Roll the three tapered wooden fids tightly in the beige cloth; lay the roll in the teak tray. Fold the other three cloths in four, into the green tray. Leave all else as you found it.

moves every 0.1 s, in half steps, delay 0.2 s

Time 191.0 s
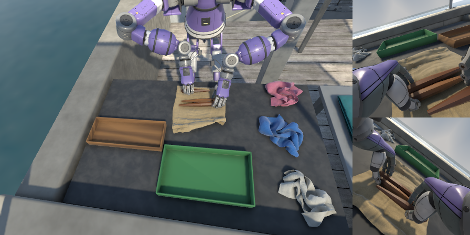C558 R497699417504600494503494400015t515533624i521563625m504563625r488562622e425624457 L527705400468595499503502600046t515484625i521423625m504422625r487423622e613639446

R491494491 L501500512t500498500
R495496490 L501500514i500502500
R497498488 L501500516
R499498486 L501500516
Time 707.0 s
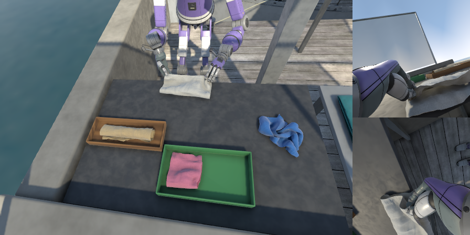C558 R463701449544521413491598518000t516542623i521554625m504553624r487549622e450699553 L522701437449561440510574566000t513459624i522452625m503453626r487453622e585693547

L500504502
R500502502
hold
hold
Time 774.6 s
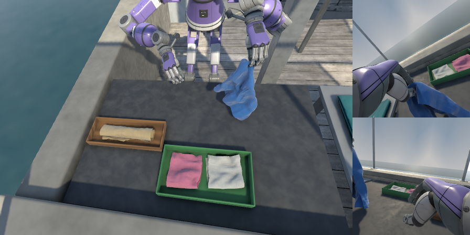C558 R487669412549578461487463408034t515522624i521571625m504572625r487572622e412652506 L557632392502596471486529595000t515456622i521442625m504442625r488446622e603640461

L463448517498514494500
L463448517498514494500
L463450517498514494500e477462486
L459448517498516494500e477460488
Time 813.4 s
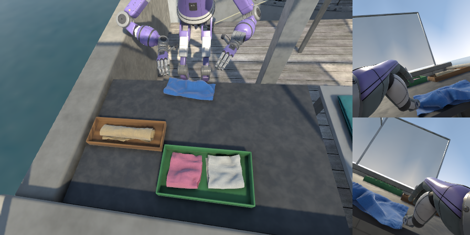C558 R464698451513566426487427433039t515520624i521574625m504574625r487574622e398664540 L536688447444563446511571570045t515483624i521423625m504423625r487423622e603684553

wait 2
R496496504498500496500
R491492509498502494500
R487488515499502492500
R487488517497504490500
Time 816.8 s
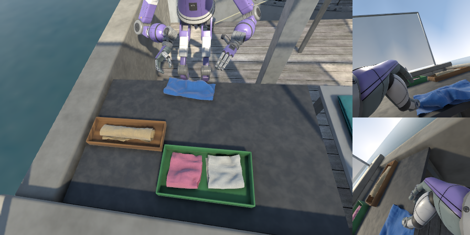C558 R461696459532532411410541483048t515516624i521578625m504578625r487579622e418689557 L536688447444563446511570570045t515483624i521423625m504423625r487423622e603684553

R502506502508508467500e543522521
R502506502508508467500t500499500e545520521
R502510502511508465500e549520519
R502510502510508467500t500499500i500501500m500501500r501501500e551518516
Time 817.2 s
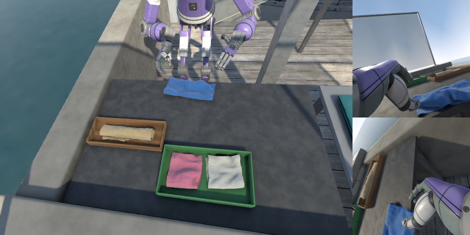C558 R461697460533530411421561491049t515515624i521579625m504579625r487579622e427694562 L536688447444563446511570570045t515483624i521423625m504423625r487423622e603684553

R502510502510508467500t500499500e551516514
R502510502510508467500t500499500i500501500r500501500e547514509
R502512502510506467500t500499500e534510504
R502512500511506465500t500499500i500501500m500501500r500501500e520506501
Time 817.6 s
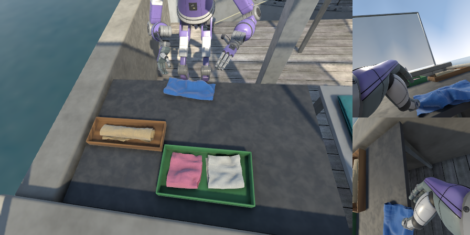C558 R462699460536527411442581501051t515514624i521580625m504580625r488580622e437698565 L536688447444563446511571570045t515483624i521423625m504423625r487423622e603684553

R502510500510504467500t500499500
R504510502510504467500t500499500i500501500r500501500
R504512502511504465500r500501500
R502512502510504467500
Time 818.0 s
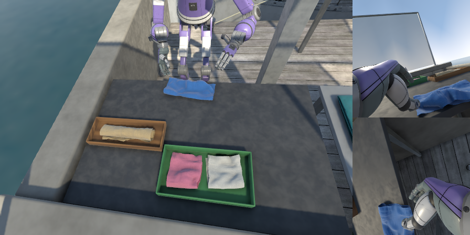C558 R462701461538525411462592509052t515513624i521580625m504581625r487581622e443700566 L536688447444563446511571570045t515483624i521423625m504423625r487423622e603684553

R502510500510502475500
R502506500505502482500
hold
R500500500500500498500
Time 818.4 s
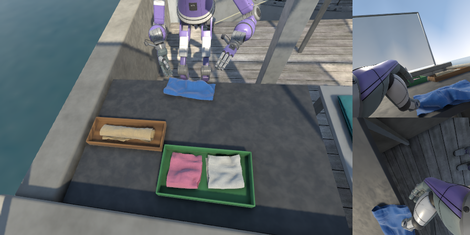C558 R463704461542521412487598518053t515513624i521581625m504581625r488582622e445700566 L536688447444563446511571570045t515483624i521423625m504423625r487423622e603684553

hold
hold
R502506500500502500500
R506510498500506500500
R512514497500510500500
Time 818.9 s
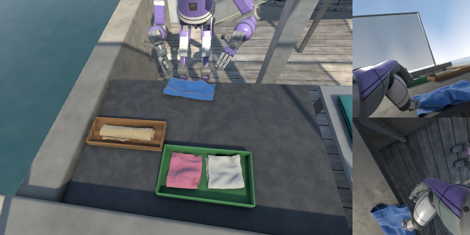C558 R463704461542520412491598518053t515513624i521581625m504581625r488582622e446700566 L536688447444563446511571570045t515483624i521423625m504423625r487423622e603684553

R514516495500510500500
R513516493500510500500
R513516491502512500500
R515514487500512500500
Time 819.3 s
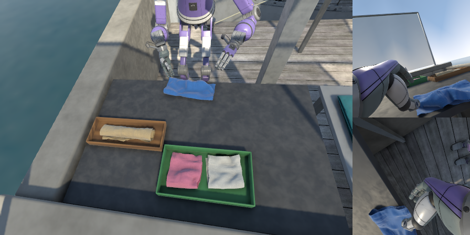C558 R465707460537520409493598519053t515513624i521581625m504581625r488582622e450701567 L536688447444563446511571570045t515483624i521423625m504423625r487423622e603684553

R515508485500510500500e519500491
R513506485500510500500
R511502483500508500500
R509504481500508500500
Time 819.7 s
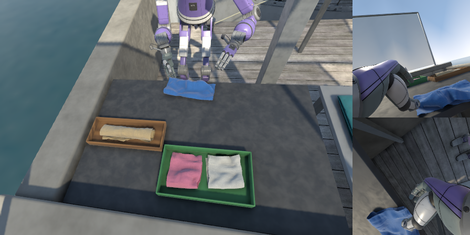C558 R468710458530521407494598520053t515513624i521581625m504581625r488582622e455701566 L536688447444563446511571570045t515483624i521423625m504423625r487423622e603684553

R509502481500506500500t500501500r500498500
R507496484500504500500t500506500i500497500m501498500
R505490488t500502500i500498500r500498500
R502486494500502500500t500504500i500498500r500497500
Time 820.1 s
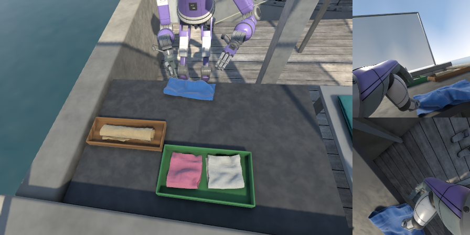C558 R470710453524520405495598520053t515513624i521581625m504581625r488582622e459701563 L536688447444563446511570570045t515483624i521423625m504423625r487423622e603684553

R500482498t501511498i499493499m500496499r500494500
R500480500t500504500i500495500m500495500r500495500
R500480500t500503500i500496500m500495500r500495500
R500484500t500500501i500497501m500496500r500496500
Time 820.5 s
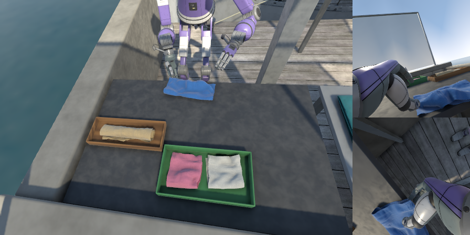C558 R470707452523520405495598520045t515518624i521578625m504579625r488578622e460701560 L536688447444563446511571570045t515483624i521423625m504423625r487423622e603684553

R498488498t500503500i500499500m500499500r500496500
R498492496t501513498i500493499m500497499r500496500
R500498494t500503500i500496500m500495500r500496500
R501504492t500502500r500496500e493500491
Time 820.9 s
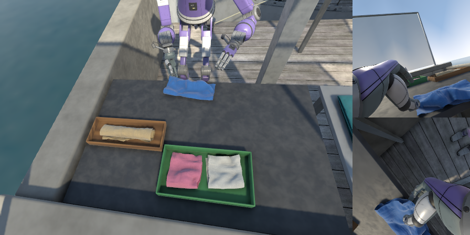C558 R470704452523520405495598520036t515522624i521573625m504573625r488573622e461701559 L536688447444563446511571570045t515483624i521423625m504423625r487423622e603684553

R501506490t499500501i500497501m500496501r500495500
R498508494i500496500m500496500r500496500
R500506496t500503500i500495500m500495500r500495500
R500506498t500504500i500494500m500495500r500496500
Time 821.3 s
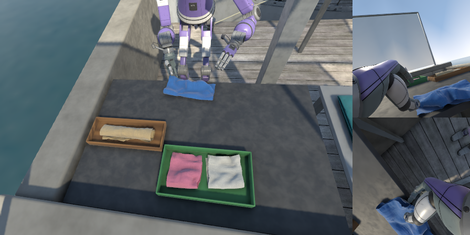C558 R470704450523520405495598520026t515527624i521568625m504568625r488567622e460701557 L536688447444563446511570570045t515483624i521423625m504423625r487423622e603684553

R500506498i500495500m500495500r500495500
R498506500t500503500i500495500m500495500r500496500
R498506500t500504500i500494500m500495500r500495500
R500506500m500495500r500496500
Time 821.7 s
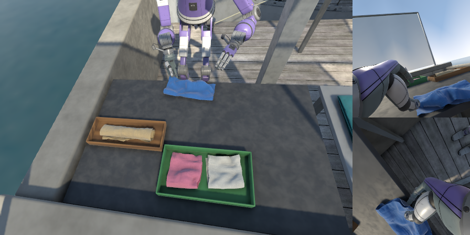C558 R470706449523520405495598520016t515531624i521562626m504563625r488561622e460701557 L536688447444563446511571570045t515483624i521423625m504423625r487423622e603684553

R500506500t500504500i500494500m500495500r500495500
Rt500504500i500494500m500495500r500495500
R500504498t500504500i500494500m500495500r500495500
Rt500504500i500493499m500495500r500494500
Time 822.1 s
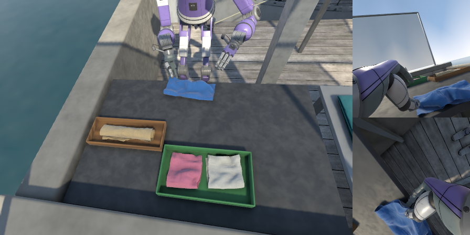C558 R470707449523520405495598520006t515535624i521556626m504557625r488556622e460701557 L536688447444563446511571570045t515483624i521423625m504423625r487423622e603684553

Rt500505500i500494498m500494500r500494500
Rt500507499m500494499
Rt500511497i499493498m500496498
Rt502522492i498486495m500493496
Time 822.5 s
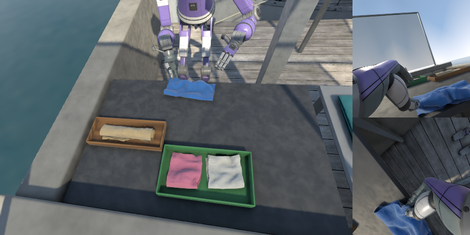C558 R470707449523520405495598520001t515536625i522551626m504552627r488549622e460701557 L536688447444563446511571570045t515483624i521423625m504423625r487423622e603684553

Rt503532486i497480491m500490494
Rt504533485m501489494
Ri497480491
hold
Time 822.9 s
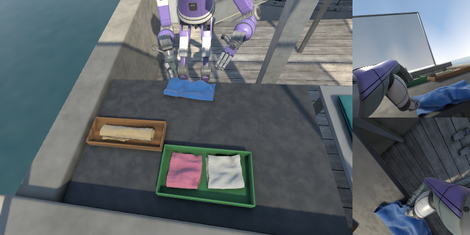C558 R470707449523520405495598520000t515536626i522550626m503552627r488547622e460701557 L536688447444563446511571570045t515483624i521423625m504423625r487423622e603684553

hold
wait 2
R500494500502498504500
R500488500501496508500
R500482498499496512500
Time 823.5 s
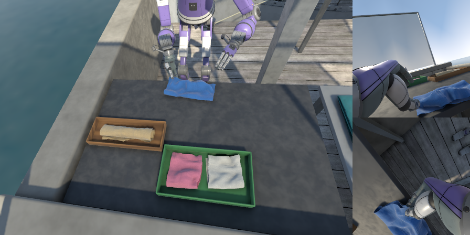C558 R470707449523520405495598520000t515536625i521550625m505552627r488547622e460701557 L536688447444563446511571570045t515483624i521423625m504423625r487423622e603684553

R500480496501494512500
R500476496501492514500
R500476496501492514500
R500478496501494514500
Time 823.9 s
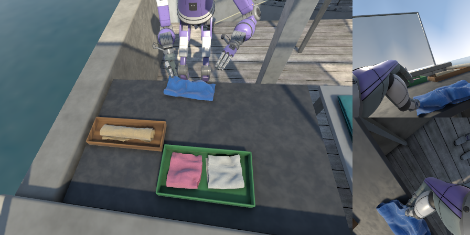C558 R470704449524523406487597520000t515536625i521550625m505552627r488547622e459700555 L536688447444563446511571570045t515483624i521423625m504423625r487423622e603684553

R500480496501494514500e485494481
R502484496499494510500
R500488498500496506500
hold
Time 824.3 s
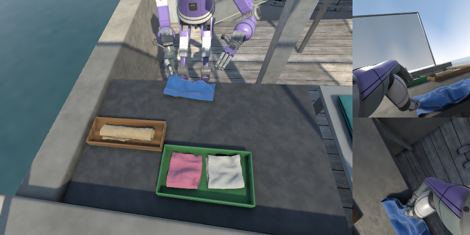C558 R470699448527526407476595520000t515536625i521550625m505552627r488547622e457699551 L536688447444563446511571570045t515483624i521423625m504423625r487423622e603684553

R500498500500500502500
hold
hold
R502492498500496506500 L500496500
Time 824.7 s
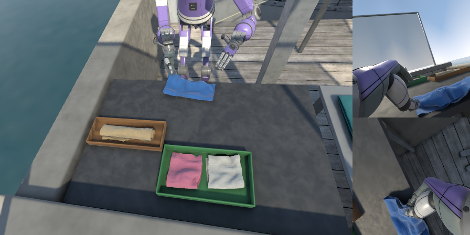C558 R470698448527527408473594520000t515536625i521550625m505552627r488547622e456699549 L536688447444563446511571570045t515483624i521423625m504423625r487423622e603684553

R502482494499494514500 L502492500
R503474492498490522500 L502488498500498500500
R505470490498488526500 L502488500
R503466490496486526500 L502486500502498500500
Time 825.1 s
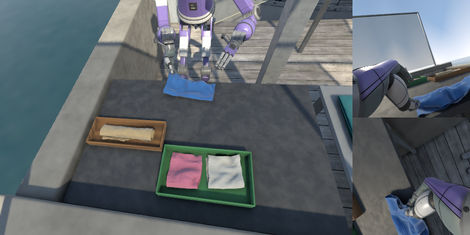C558 R470696448528528408468593519000t515536625i521550625m505552626r488547622e455699548 L536687447444563446511571570045t515483624i521423625m504423625r487423622e603684553

R505466490496486526500e478488468 L502486500
R505468490496486526500e476488466 L500484498
R503470490496488526500e480486469 L500486500502498502500
R505468490496486528500 L502486500
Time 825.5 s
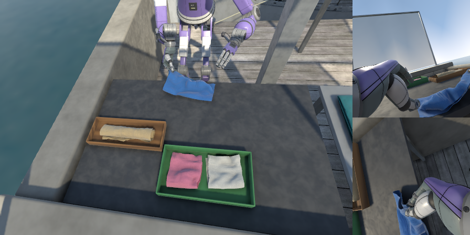C558 R471689446531532411449585513000t515536625i521550625m505551626r488547622e451696541 L537684446445563446511570571045t515483624i521423625m504423625r487423622e602685553

R505468490496486528500 L500486500t500501500
R505470490498486526500t504533485 L500484500502502500500
R505468490498486526500 L500484498i500499500m500499500r500499500
R505468490496488528500 L500486498
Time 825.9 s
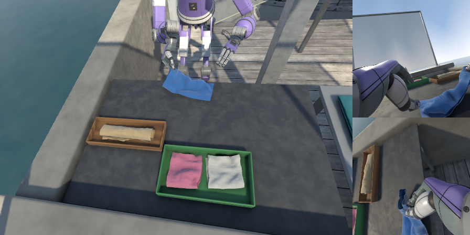C558 R472683444533536413432573505000t515537625i521550625m505551626r488547622e447693535 L537681446445563446509569572045t515483624i521423625m504423625r487423622e601685553

R507470490496488528500 L498486500502500502500t500501500m500499500r500498500
R507470490496486526500 L498486500504502502500i500499500r500499500
R505470490496486526500e482478471 L500486498t500502500i500499500m500499500r500499500
R507470490496486526500e480478473 L500486498502502502500
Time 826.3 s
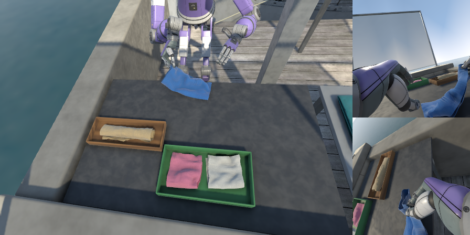C558 R474676442533542415418558497000t514537625i521549625m505551626r488547622e445690529 L537678446444564447509568572046t515484624i521423625m504422625r487422622e602685551

R507470492496486526500e484478475 L498484498502502502500i500499500m500499500r500499500
R505470492496486526500e484478477 L498484498502502500500
R503470492496486526500e481478479 L498486498504502500500
R502472494496484524500e479480482 L498486498504502502500
